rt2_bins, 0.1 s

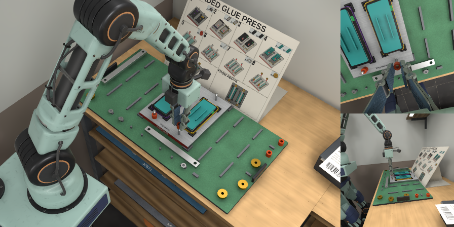R 434 -101 96, 0 -1 -100, -16 -99 1, 17. Base. Camera -250 -516 1137, 52 34 -78, 56 -83 1

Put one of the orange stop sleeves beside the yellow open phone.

0 128 128 128 128 128 128 234 128 128 128
